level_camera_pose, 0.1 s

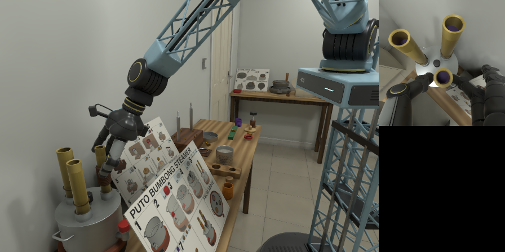R -245 328 593, -48 86 -15, -32 -1 95, 34, tips 0 -30 175, 30 100 175, 0 28 178, -30 95 176. Base. Camera 605, 0 34 94, 100 1 0
R439582398452586485468499595034t500500500i500500500m500500500r500500500 B500500500

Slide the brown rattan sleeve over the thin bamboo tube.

R439580398452586485468499595037t500498500m500501500
